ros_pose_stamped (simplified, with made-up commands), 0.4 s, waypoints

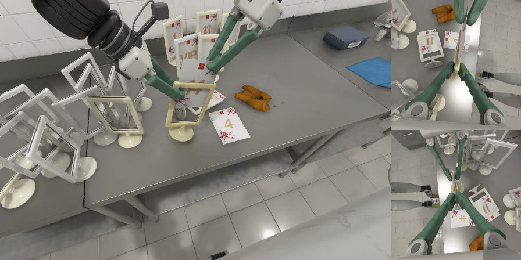R 541 -177 277, 0 60 -80, 100 -1 0, 1. L 540 -82 216, 0 -55 -84, -100 0 0, 9. Camera 204 -23 516, 56 -18 -81, -31 -95 0
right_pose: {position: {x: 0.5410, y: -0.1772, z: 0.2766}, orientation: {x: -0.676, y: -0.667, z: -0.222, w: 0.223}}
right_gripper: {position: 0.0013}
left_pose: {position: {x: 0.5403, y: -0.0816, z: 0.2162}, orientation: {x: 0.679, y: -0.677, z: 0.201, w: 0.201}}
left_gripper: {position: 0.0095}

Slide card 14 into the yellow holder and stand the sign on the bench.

right_pose: {position: {x: 0.5405, y: -0.1684, z: 0.2464}, orientation: {x: -0.678, y: -0.664, z: -0.223, w: 0.222}}
right_gripper: {position: 0.0205}
left_pose: {position: {x: 0.5404, y: -0.0814, z: 0.2166}, orientation: {x: 0.679, y: -0.677, z: 0.201, w: 0.202}}
left_gripper: {position: 0.0000}
